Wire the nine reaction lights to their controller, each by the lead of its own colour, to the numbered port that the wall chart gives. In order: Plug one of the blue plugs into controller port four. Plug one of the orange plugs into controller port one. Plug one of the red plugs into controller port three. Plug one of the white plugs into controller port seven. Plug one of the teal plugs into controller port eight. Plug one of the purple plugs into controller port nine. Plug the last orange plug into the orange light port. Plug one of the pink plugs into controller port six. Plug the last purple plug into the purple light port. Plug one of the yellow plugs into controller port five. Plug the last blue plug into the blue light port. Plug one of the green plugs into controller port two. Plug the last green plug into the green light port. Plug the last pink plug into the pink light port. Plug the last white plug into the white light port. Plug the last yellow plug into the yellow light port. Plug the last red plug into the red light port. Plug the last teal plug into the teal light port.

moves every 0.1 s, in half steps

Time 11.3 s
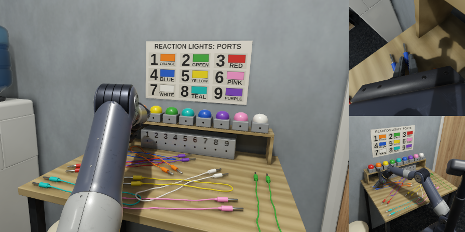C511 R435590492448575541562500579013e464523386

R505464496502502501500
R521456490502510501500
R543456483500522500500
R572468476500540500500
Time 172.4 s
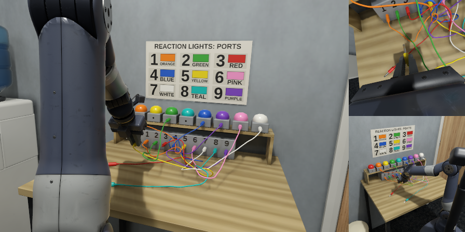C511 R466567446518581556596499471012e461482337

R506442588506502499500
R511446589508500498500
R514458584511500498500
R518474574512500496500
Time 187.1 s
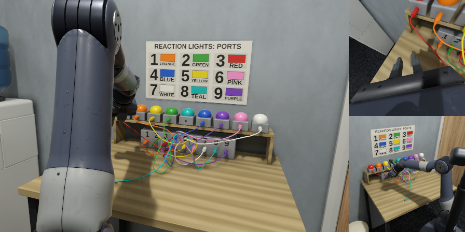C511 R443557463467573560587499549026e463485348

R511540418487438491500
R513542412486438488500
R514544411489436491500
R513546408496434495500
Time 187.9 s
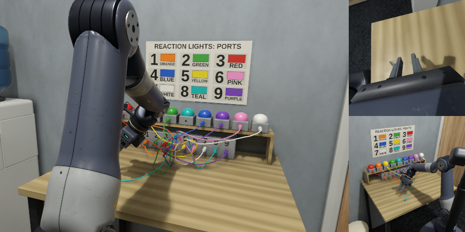C511 R449576425437578508512500599026e469486349

R512532424498448513500
R512526443497462508500
R509516465499476502500
R506506484498488499500
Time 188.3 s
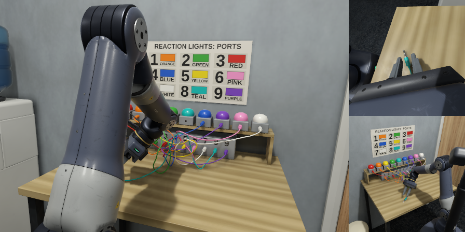C511 R451581413433573488483500598026e472488353

hold
hold
hold
R499510497500498500500
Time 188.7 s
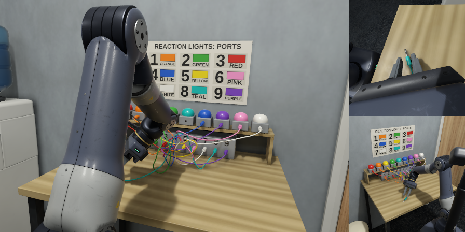C511 R451582412434574486481501598026e472488354

R499520497500494500500
R501528498500494500500
R501528498502496501500
R501524498
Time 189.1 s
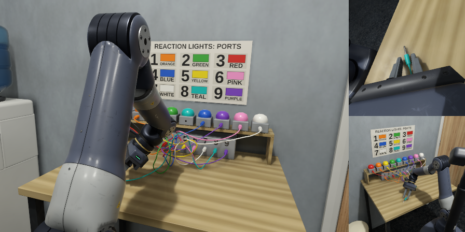C511 R451588412434573484477500597026e473490358

R501518498500500500474
R501510498
hold
hold
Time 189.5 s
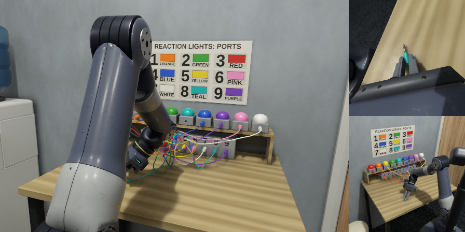C511 R451590412434573484477501597013e473490359

hold
hold
R500496500
R500482500
R499466497
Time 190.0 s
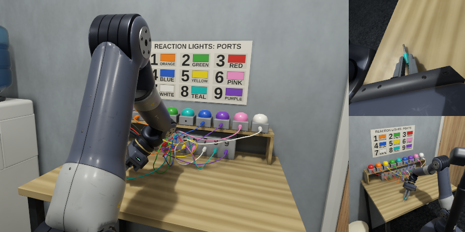C511 R451587412434573484477501597012e473490358

R498456499501512498500
R497456501499528497500
R498468503499544497500
R499482509501556496500
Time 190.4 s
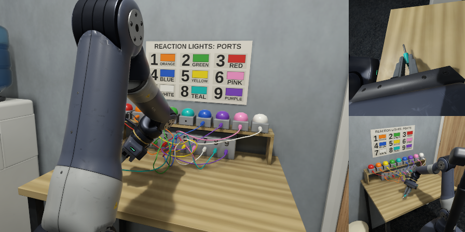C511 R451580413434575501502501600012e471485348

R501488510500562493500
R502488508498564492500
R503488507498564492500
R504488508497564493500
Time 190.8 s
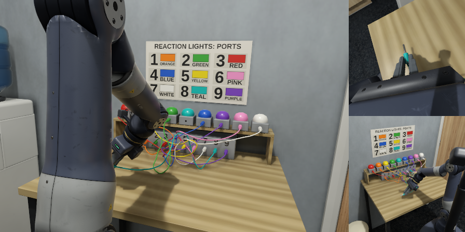C511 R451577415446579530549500587012e466481332

R504486508496564495500
R507486507496564495500
R508486506496564495500
R509486504497564498500
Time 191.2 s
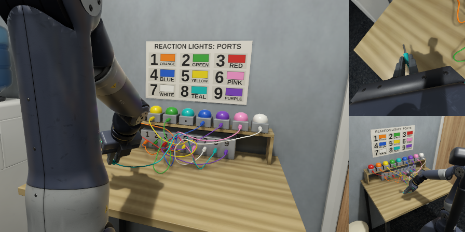C511 R452574417469582549584500554012e462480318

R509488504496558499500
R511488502497556501500
R511488502498554499500
R512488501500554500500
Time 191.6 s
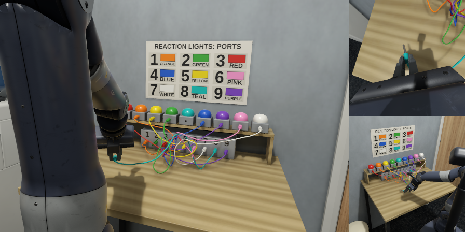C511 R454572417489582556598499521012e463481311

R513488502502554501500
R515488503504554501500
R517486504506554499500
R532472517506542499500
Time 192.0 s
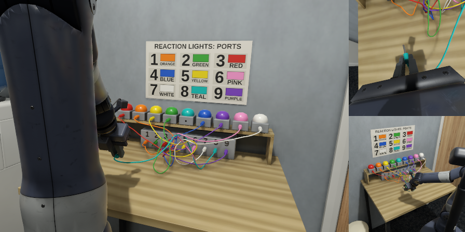C511 R457568418514580558597499478013e464481310

R552452534507526500500
R567442544508512498500
R574438552507504497500
R578440557507500497500
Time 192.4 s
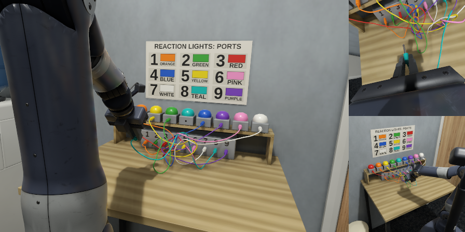C511 R470557427519578560595500470013e463481313

R578446559507500497500
R579456565507500497500
R579470569507500497500
R581486573
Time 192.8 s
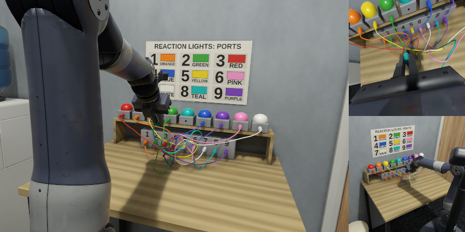C511 R489548443520574564595500470013e463481323

R579498577
R570508575503500499500
R560514572
R546520569
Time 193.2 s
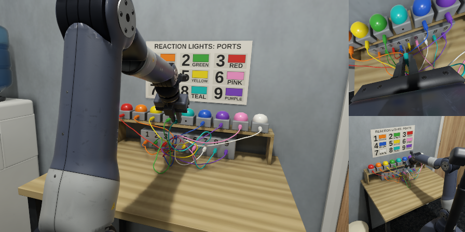C511 R502550458520574564595500470013e468483341

R531524566
R523522556
R516516542
R509508523503500499500
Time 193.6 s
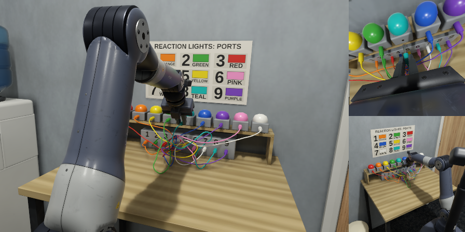C511 R508555470520574564595500470013e473488354

R503502507
hold
hold
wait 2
R502498504503502499500
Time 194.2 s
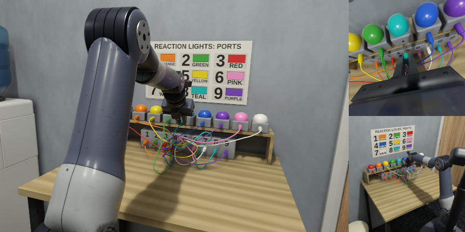C511 R508555471520573565595500470013e473488354

R503498509504502498500
R504500512
R506498516
R509498523
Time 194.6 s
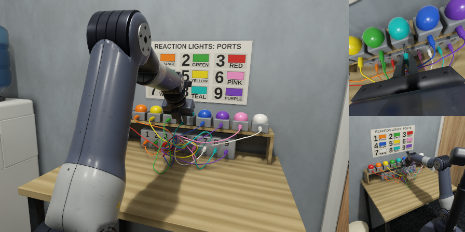C511 R509555474522572566595499469013e473489357

R509498526503500499500
R510498528
R511496531
R508496527
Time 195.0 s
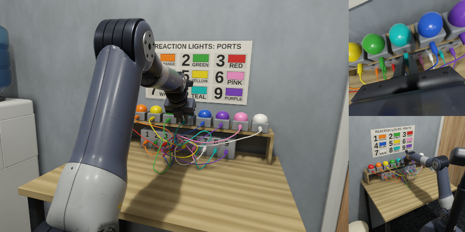C511 R511555479522572566595500469012e475492361

R508498524
R504498515
hold
R502496504
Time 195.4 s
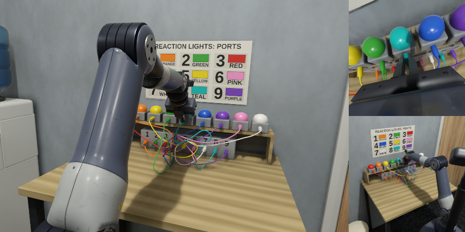C511 R511555481522572566595499469012e475493363

R499498497
hold
R499496497
R499496497
hold
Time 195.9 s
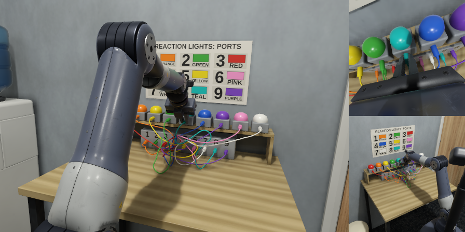C511 R511555481522571566595500469012e475492362

R499496497500500500514
hold
hold
hold
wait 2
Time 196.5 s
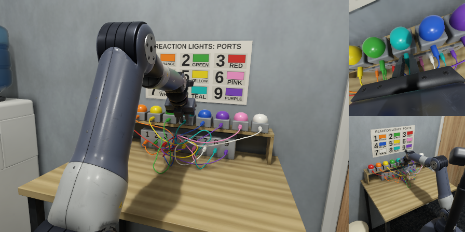C511 R511555481522572566595499469020e475492362

hold
hold
R499498497
R498490489
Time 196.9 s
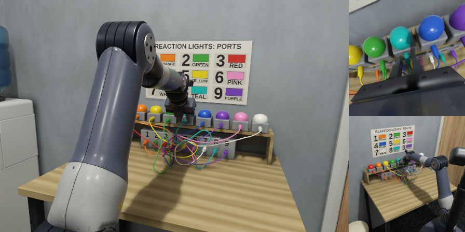C511 R511555481522572566595499469026e475492362

R494478477
R487464458
R481454439
R477458422
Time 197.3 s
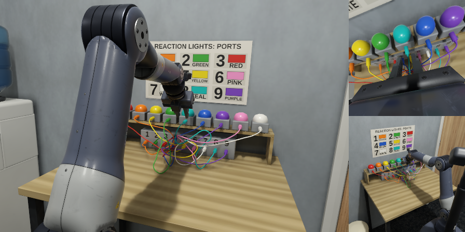C511 R508547470522571567595499469026e472487353

R476468414499500502500
R473472407497500501500
R473474407497500501500
R472476409496500502500
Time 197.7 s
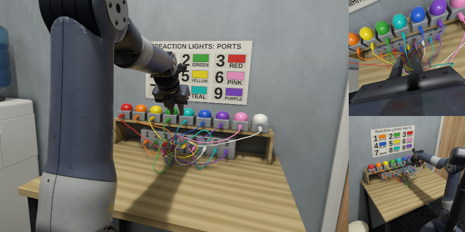C511 R503541453522572566595499469026e467482334

R473478410
R474478413
R476480421497498501500
R482486440
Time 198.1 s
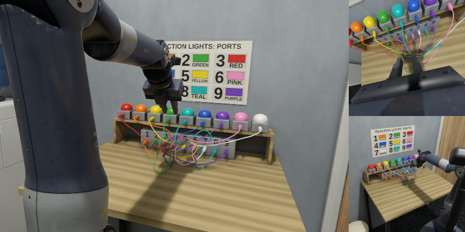C511 R497536434521573565595500470026e461481315

R490492465
R497496483
R499498494
hold
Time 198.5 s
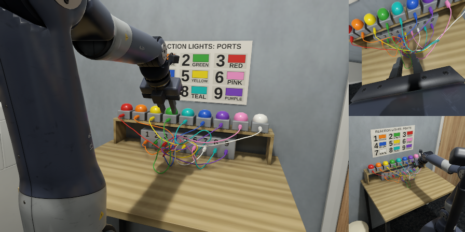C511 R495535429521573565595500470026e460481310

hold
hold
hold
hold
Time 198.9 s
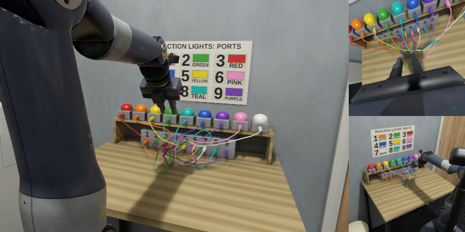C511 R495535429521574565595500470026e460481310

hold
hold
hold
hold
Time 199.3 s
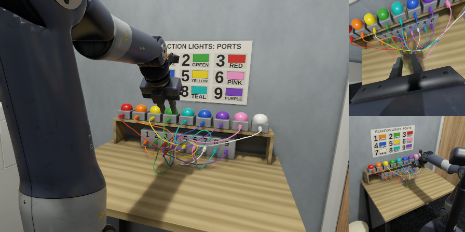C511 R495535429521574565595500470026e460481310

done
